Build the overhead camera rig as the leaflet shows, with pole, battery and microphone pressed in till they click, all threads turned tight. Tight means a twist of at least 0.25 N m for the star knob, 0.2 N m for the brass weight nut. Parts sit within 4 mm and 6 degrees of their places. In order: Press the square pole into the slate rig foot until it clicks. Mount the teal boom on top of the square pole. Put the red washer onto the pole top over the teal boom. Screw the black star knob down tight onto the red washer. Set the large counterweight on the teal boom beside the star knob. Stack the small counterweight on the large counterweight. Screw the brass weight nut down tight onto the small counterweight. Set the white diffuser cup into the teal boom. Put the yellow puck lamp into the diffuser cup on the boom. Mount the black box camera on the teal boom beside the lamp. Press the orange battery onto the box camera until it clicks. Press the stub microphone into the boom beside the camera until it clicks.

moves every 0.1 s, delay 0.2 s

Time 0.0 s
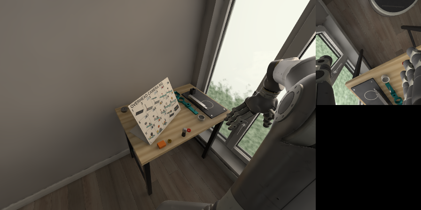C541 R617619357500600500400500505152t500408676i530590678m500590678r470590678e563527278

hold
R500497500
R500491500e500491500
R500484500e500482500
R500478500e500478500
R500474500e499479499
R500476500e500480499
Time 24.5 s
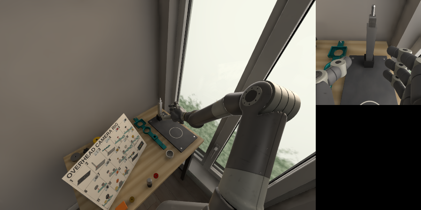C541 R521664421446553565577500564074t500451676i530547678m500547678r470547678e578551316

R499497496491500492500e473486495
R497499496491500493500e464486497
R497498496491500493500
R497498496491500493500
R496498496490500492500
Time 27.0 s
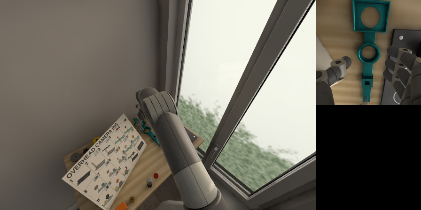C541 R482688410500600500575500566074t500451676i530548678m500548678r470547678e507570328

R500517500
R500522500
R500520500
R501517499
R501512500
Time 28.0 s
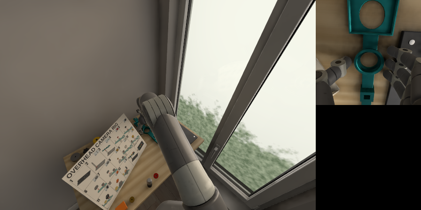C541 R482700410500600500574500567074t500451676i530548678m500548678r470547678e505576331

Rt500505500i500495500m500495500r500495500
Rt500505500i500495500m500495500
Rt500505500i500495500m500495500r500495500
Rt500505500i500495500m500499500r500495500
Rt500505500i500495500r500495500
Rt500500499i500495500m500501500r500494500
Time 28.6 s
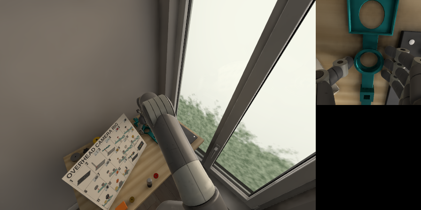C541 R482700410500600500574500567064t500456676i530541678m500543678r470541678e505576331

Rt500499500i500495500r500494500
Ri500494500r500494500
Ri500494500r500494500
Ri500494500r500494500
Ri500494500r500494500
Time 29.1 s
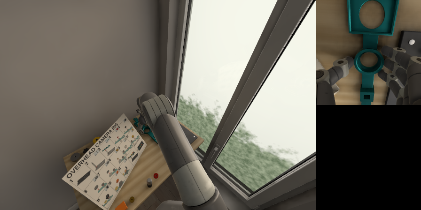C541 R482700410500600500574500567065t500456676i530533678m500544678r470533678e505576331

Ri500494500r500494500
Rt500509499i500496499m500495500r500496499
R500500500t500526493i500489496m500486497r500489496
Rt500542485i500481493m500478495r500481493
Rt500544483i500478492m500478495r500479492
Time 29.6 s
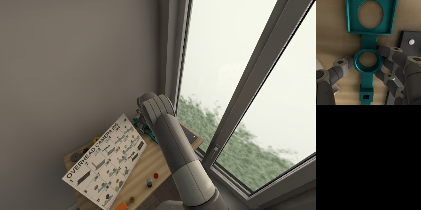C541 R482700410500600500574500567061t500457676i530529678m500542678r470527678e505576331

R500500500t500544483i500476492m500476495r500478493
hold
Rm500475495
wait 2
R501490500500499500500
R502478500500498500500
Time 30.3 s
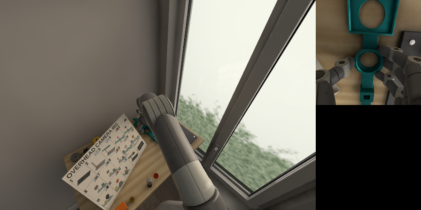C541 R482700410500600500574500567059t500459675i530529678m500542678r470526678e505576331

R505462500500494501500
R509450500499488500500
R515445500499481500500
R519446500500475500500
R522451500500471500500
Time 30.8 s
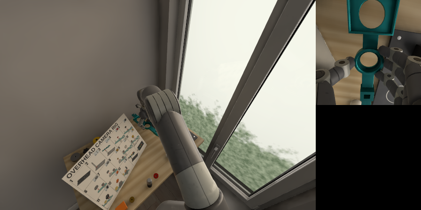C541 R486679410500600500561500580059t500460675i530529678m500542678r470526678e511565326

R522456501499470500500
R521461502499470499500
R521464502499469499500
R520468502499469500500
R519471504500470500500
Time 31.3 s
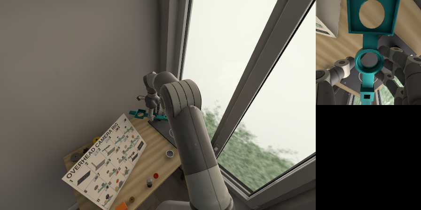C541 R496658411500600500514500599059t500460675i530529678m500542678r470526678e521555322

R517474504500470500500
R515476503500470499500
R514478504500470499500
R514480505500470500500
R513482505500470500500
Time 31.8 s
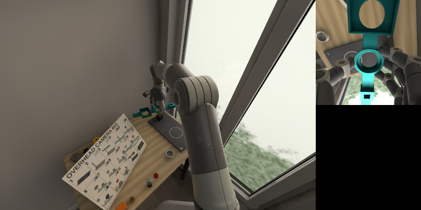C541 R507642413500600500451500587059t500460675i530529678m500542678r470526678e531550320

R512483506500470500500
R511484505500470499500
R512486505500470499500
R511486505500470500500
R511487505500470500500
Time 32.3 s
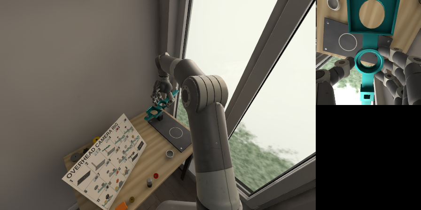C541 R513634416500600500411500546059t500460675i530529678m500542678r470526678e537550321

R510488505500470500500
R509490505500470500500
R510492505501470500500
R509493505501470500500
R510494505500470499500
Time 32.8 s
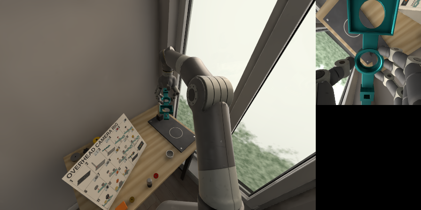C541 R519628419500600500401499490059t500460675i530529678m500542678r470526678e542552323

R509499505500470500500
R509506506500472500500
R508513504501475500500
R504519503501483500500
R502519501500492500500
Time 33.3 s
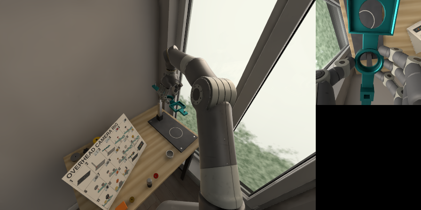C541 R524630422500600500421500439059t500460675i530529678m500542678r470526678e546554326

R501512500500497500500
hold
hold
hold
hold
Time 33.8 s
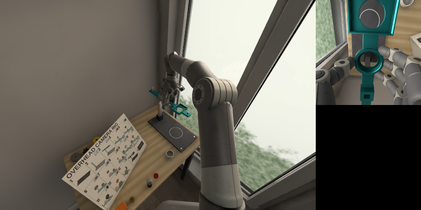C541 R524636423500600500426500433059t500460675i530529678m500542678r470526678e547555327

R500500500501500502500
R500501501501500503500
R501502501
R500503500500500501500
R499504499
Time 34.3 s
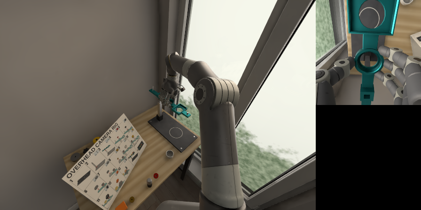C541 R524637423498600500426499433059t500460675i530529678m500542678r470526678e548555327

R500504499
R501504500
R500504500
R500504500
R500504500
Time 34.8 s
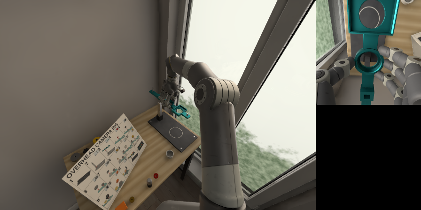C541 R524640423497600500426498433059t500460675i530529678m500542678r470526678e548556328

R500504500
R500504500
R500503499
R500503499
R500503500t500542484m500474494r500478492
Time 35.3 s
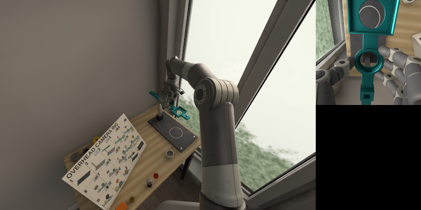C541 R524643423497600500426498433059t500460675i530529678m500542678r470526678e549556328

R500504500
R501504500
R500504500
R500505500
R500506500
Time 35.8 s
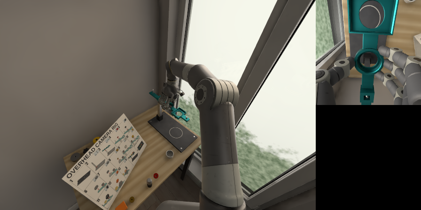C541 R524645423497600501426498433059t500460675i530529678m500542678r470526678e549557328

R500506500
R500506500
R500506500
R500505500
R500499500500500500500
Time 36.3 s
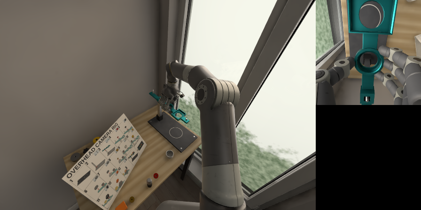C541 R524649423497600501426498433059t500460675i530529678m500542678r470526678e549557329

R500498500
hold
hold
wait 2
R499498500499500499500
R499497501498500498500
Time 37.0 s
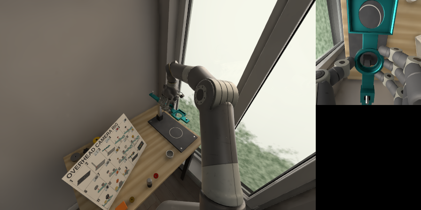C541 R524649423497600500426498433059t500460675i530529678m500542678r470526678e549557329

R499498501498500498500
R499498500499500498500
R499500500
R499501500
R500501500
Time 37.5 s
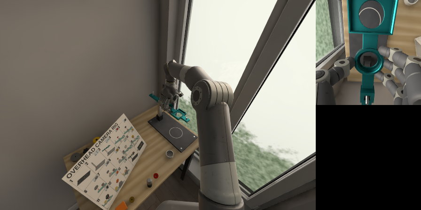C541 R524648423501600498426499433059t500460675i530529678m500542678r470526678e547559331

R500501500
hold
hold
hold
R500500500t500536490i500490497m500478495r500494498
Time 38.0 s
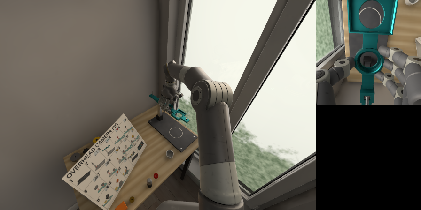C541 R524649423501600498426499433059t500460675i530529678m500542678r470526678e547559331

Rt500515500i500506503m500495502r500513505
Rt500486508i500551502m500520505r500559502
R499499500499500500500t500455504i500581487m500541501r500588484
Rt500447499i500580477r500581475
R500501500500500500500t500458494
Rt500480494i500522485m500514496
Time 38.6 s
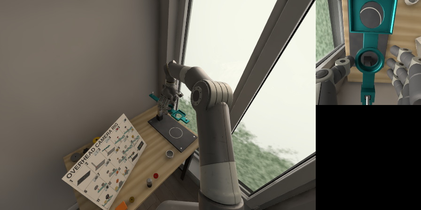C541 R524649423501600497426498433108t500439683i530589678m500570683r470592677e547560331

Rt500491497i500509492r500506494
Rt500494498
R500495499t500505499m500492500r500502498
R500485498500501500500t500511499m500488500
R498475492500505500500m500489500
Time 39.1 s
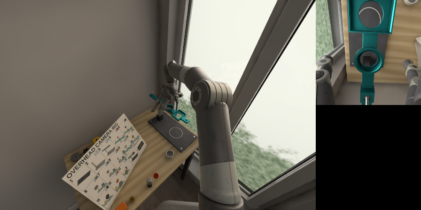C541 R524649423501600497426498433152t500407676i530621660m500590678r470623657e547559331

R496468481500511500500t500509499m500490499
R494471467500517500500t500508499m500489499
R492481456500524500500t500508500m500489500
R490494450500528500500t500507500m500488500
R489504448500529500500t500507500m500487500
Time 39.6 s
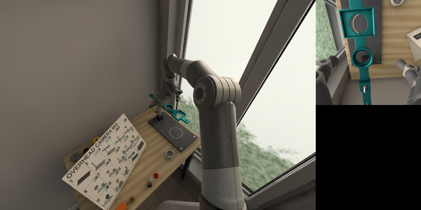C541 R522636412500600498413499450124t500423676i530619662m500570678r470625656e546546317

R489510448499529500500t500507500m500488500
R489515449499529500500t500508500m500488500
R489520450499528500500t500509499m500488498
R488523450500528500500t500509500m500488494
R488526451500528500500t500510500m500488489
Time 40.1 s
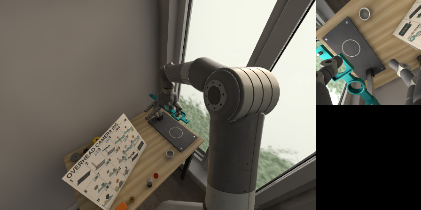C541 R516640384499600499400499504097t500433676i530619662m500553678r470625657e544532296

R488528452499527500500t500510500m500487484
R488530454499526500500t500510500m500489488
R488532455500526500500t500510499m500496493
R489533455500526500500t500511493m500497498
R489534457499525500500t500512488m500497499
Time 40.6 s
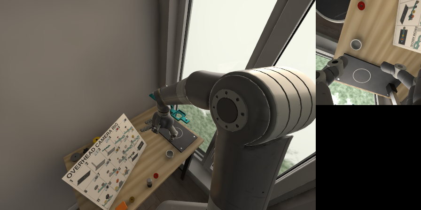C541 R510656357499600500416499553063t500446676i530619662m500533661r470625657e541528283

R489536459499524500500t500512484
R489538460500523500500t500512487m500498500
R490539464500521500500t500508496i500505496m500495498r500499501
R492541470500517500500t500509501i500502498m500482492r500494505
R495537480500512500500t500496502i500505495m500500501r500500501
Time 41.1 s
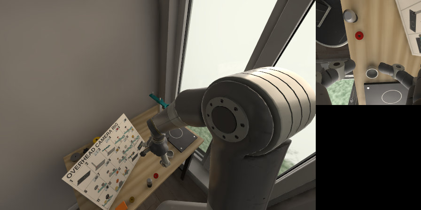C541 R505674336500600500445500584044t500463661i530619662m500530660r470625657e537528283

R498528489500506500500t500498498m500505502r500501499
R499517495500502500500t500500497
R500507499i500505496
R500501500
hold
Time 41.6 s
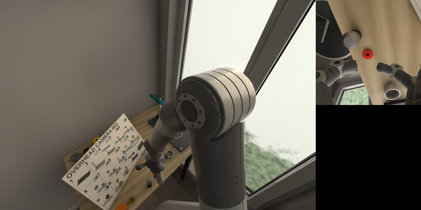C541 R502692326501600500462500593039t500467658i530619662m500529660r470624657e528533293

Ri500504496
R500505500
R500513500
R499520501500500501500i500504496
R500523500
